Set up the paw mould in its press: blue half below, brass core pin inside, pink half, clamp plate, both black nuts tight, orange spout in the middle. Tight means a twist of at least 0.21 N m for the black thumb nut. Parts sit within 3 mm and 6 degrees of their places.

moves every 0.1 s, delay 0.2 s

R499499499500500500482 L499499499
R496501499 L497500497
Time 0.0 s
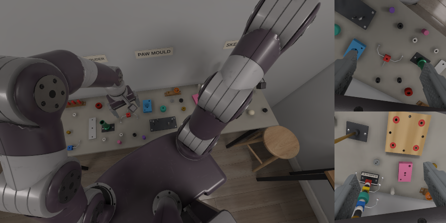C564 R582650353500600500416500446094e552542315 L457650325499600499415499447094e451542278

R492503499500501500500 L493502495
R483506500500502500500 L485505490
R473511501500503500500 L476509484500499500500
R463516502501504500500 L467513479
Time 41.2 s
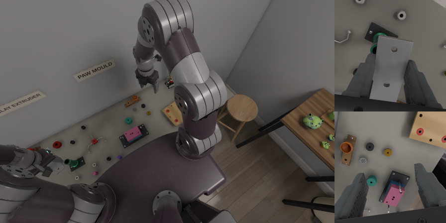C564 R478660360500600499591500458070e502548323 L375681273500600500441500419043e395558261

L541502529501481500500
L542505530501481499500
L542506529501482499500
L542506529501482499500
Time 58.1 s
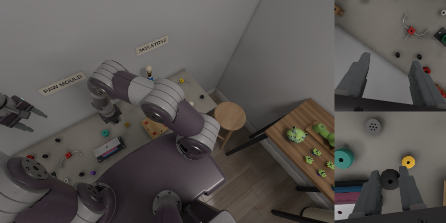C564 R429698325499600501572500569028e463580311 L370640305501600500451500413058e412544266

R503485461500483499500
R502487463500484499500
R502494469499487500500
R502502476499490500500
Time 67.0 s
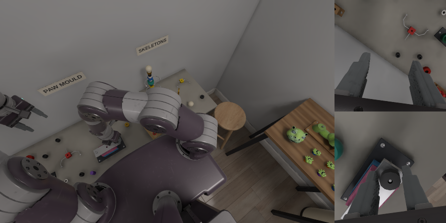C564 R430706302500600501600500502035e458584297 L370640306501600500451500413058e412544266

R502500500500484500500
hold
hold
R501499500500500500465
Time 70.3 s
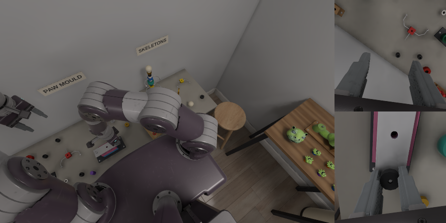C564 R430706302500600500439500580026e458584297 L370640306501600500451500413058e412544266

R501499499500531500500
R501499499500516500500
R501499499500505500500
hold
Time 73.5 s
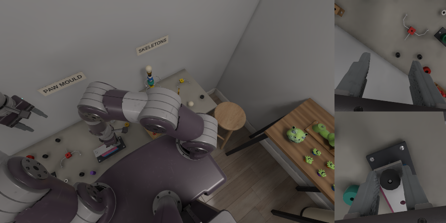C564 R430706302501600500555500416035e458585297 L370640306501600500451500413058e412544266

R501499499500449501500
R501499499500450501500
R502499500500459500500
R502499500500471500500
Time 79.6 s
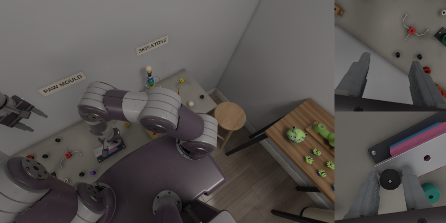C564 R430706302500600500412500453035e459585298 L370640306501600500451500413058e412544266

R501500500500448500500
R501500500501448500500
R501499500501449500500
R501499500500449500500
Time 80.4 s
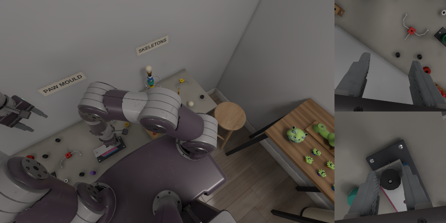C564 R430706302500600500547500412035e458585297 L370640306501600500451500413058e412544266

R501499500501449500500
R501499500501451500500
R501499500500460500500
R501499500500470500500
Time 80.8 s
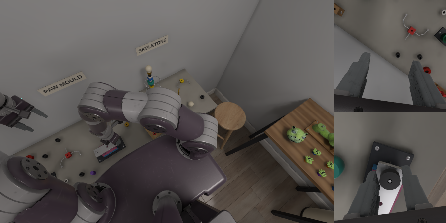C564 R430706302500600501595500470035e458585297 L370640306501600500451500413058e412544266

R502500500500484500500
hold
hold
R501499500500500501465
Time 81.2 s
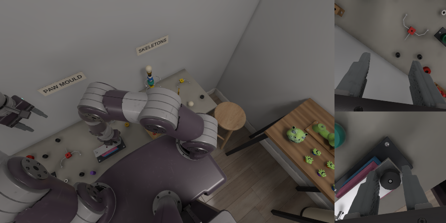C564 R430706302500600500600499506035e458585297 L370640306501600500451500413058e412544266

hold
hold
hold
R501499499500502500500
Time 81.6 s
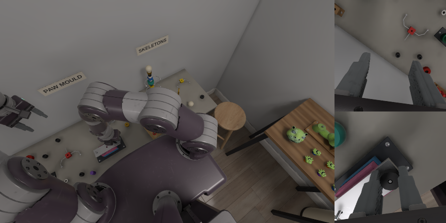C564 R430706302500600500600500507026e459585297 L370640306501600500451501413058e412544266

R501499499500511500500
R501499499500523500500
R501499499500536500500
R501499499500546500500
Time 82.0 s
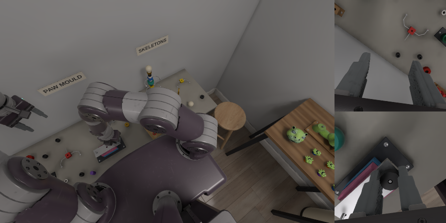C564 R430706302500600500599500489026e458585297 L370640306501600500451500413058e412544266

R501499499500551500500
R501499499500551500500
R501499499500551500500
R501499499500551500500
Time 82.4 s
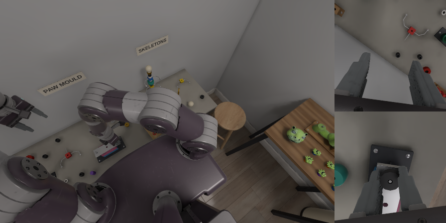C564 R430706302500600501566500425026e458585297 L370640306501600500451500413058e412544266

R501499499499552500500
R501499499499552501500
R501499499500552501500
R501499499500552500500
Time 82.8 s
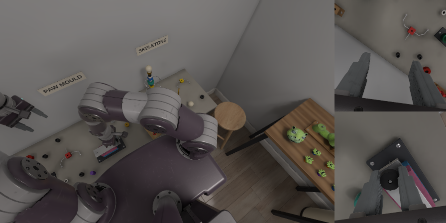C564 R430706302500600500495500400026e458585297 L370640306501600500451500413058e412544266

R501499499500551500500
R501499499500551500500
R501499499500552500500
R501499499500552501500
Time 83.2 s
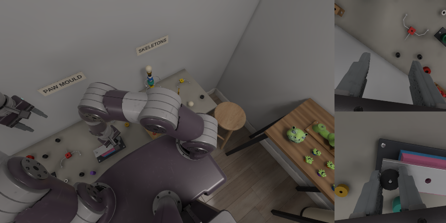C564 R430706302501600500425500433026e458585297 L370640306501600500451500413058e412544266

R501499499500552501500
R501499499500551500500
R501499499500552501500
R501499499500552501500
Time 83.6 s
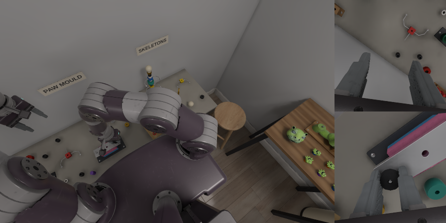C564 R430706302500600500400500505026e458585297 L370640306501600500451500413058e412544266

R501499499500551501500
R501499499500551501500
R501499499500551501500e497498501 Le499501500
R501499499500550501500
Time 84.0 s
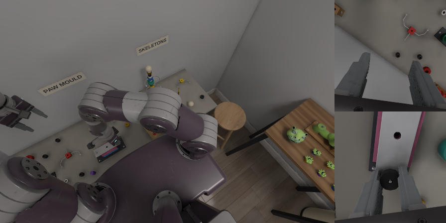C564 R430706302500600500433500574026e459585297 L370640306501600500451500413058e412544266

R501499499500540501500
R501499499500529501500
R501499499500516501500
hold
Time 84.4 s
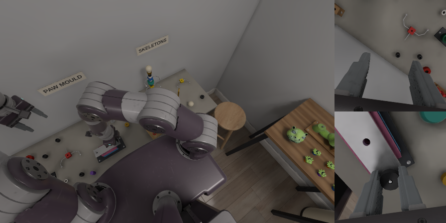C564 R430706302500600500488500599026e458585297 L370640305501600500451500413058e412544266

hold
R501499499500500500510
R501499499500500500509
hold
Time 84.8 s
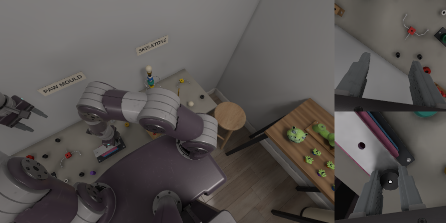C564 R430706302500600500493500600036e458585297 L370640306501600500451500413058e412544266

hold
R501499501500498501500
R501499501500489501500
R502499500500478500500
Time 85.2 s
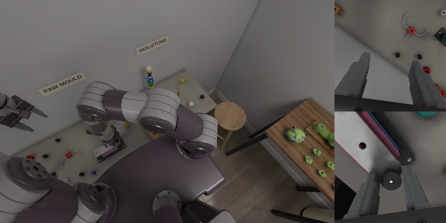C564 R430706302500600500492500600035e458585298 L370640306501600500451500413058e412544266

R502499499500464500500
R501499499500453500500
R501499500500449500500
R501499500500449500500
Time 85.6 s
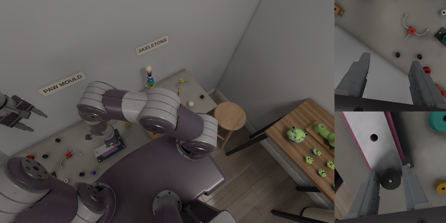C564 R430706302500600500444500583035e458585298 L370640306501600500451500413058e412544266

R501499500500449501500
R501499500500448501500
R501499500500448500500
R501499499500449500500
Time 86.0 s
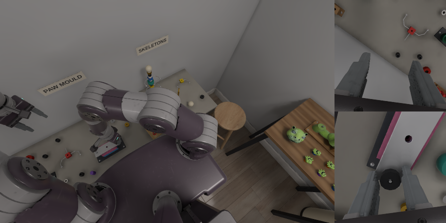C564 R430706302500600500402500518035e458584298 L370640306501600500451500413058e412544266

R501499499500449500500
R502499500501449500500
R502500500501449500500
R502500500500448500500
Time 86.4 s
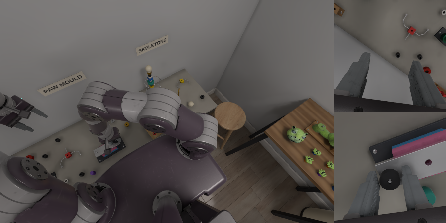C564 R430706302500600500417500444035e458584298 L370640306501600500451500413058e412544266

R501499500500449500500
R501499500500449500500
R501499499500449500500
R501499499500448500500
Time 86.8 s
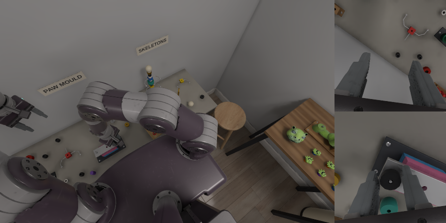C564 R430706302500600500481500402035e458585298 L370640306501600500451500413058e412544266

R501499500500448500500
R502499500501451500500
R502499500501460500500
R501500500500471500500
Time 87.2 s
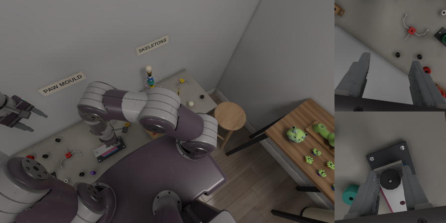C564 R430706302500600500555500417035e458585297 L370640306501600500451500413058e412544266

R501500500500484500500
hold
hold
R501499499500501500465
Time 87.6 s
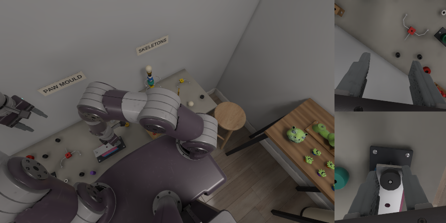C564 R430706302500600500576500435035e458585297 L370640306501600500451500413058e412544266

hold
hold
R502499500
R502499500500501500500
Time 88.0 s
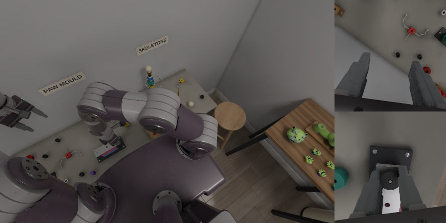C564 R430706302500600500576500435026e458585297 L370640306501600500451500413058e412544266

R502499500500510500500
R502499500500521500500
R502499500500534500500
R502499500500544500500
R502499500500547500500
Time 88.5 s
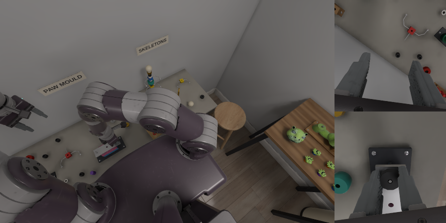C564 R430706302500600500559500419026e458585297 L370640306501600500451501413058e412544266

R502499500500548500500
R502499500500549500500
R502499499500549500500
R502499499500549500500
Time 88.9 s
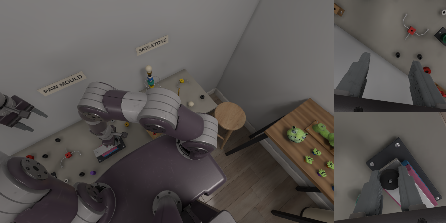C564 R430706302501600500491500400026e458585298 L370640306501600500451501413058e412544266

R502499499500549500500
R502499499500549500500
R502499499500549500500
R502499499500548500500
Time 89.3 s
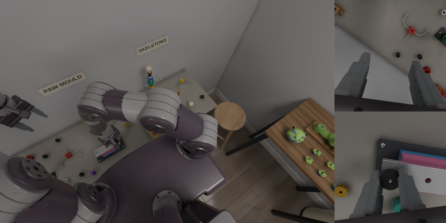C564 R430706302500600500426500433026e458585297 L370640306501600500451500413058e412544266

R502499499500548500500
R502499499500548500500
R501499499500548500500
R501499499500549500500
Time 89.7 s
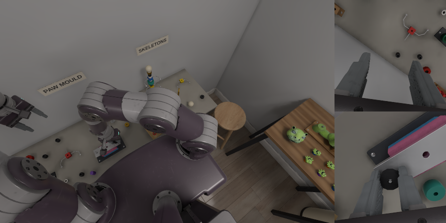C564 R430706302500600500400500500026e458585297 L370640306501600500451500413058e412544266

R501499499500547500500
R501499499500538500500
R501499499500527500500
R501499499500515500500
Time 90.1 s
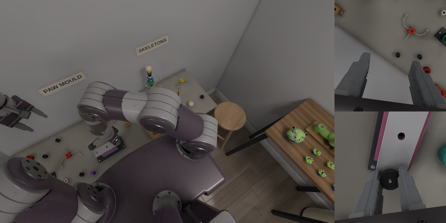C564 R430706302500600500424500565026e458585297 L370640306501600500451500413058e412544266

hold
hold
R501499499500499500510
R501499499500499500509
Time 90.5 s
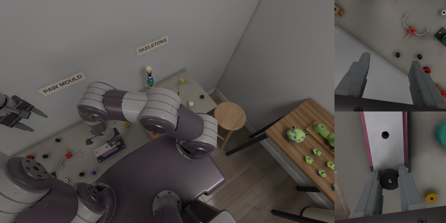C564 R430706302500600500438500579026e458585297 L370640306501600500451500413058e412544266

hold
hold
R501498500
R502494500
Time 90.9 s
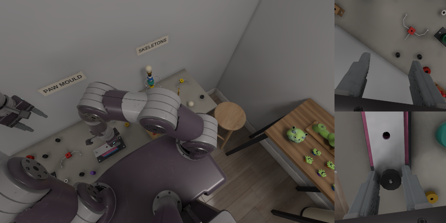C564 R430706302500600500437500578035e458585297 L370640306501600500451501413058e412544266

R504488501
R511481504500497500500
R520476507500492500511
R532477512500487500500
